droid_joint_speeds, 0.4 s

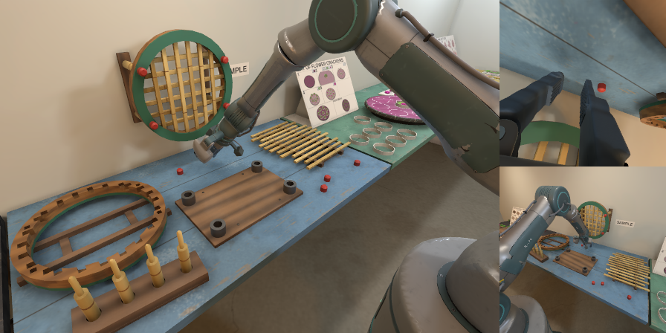R joints -10 53 85 73 11 -84, 797 177 58, 58 28 -77, -43 90 1, 32. Torso joints 160. Base. Camera 60 455 516, 71 -45 -54, -53 -85 0

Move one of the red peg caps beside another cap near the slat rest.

[-0.11, 0.21, -0.26, 0.71, 0.29, -0.92, 0.64, 0.000, 0.000, 0.000, 0.000]
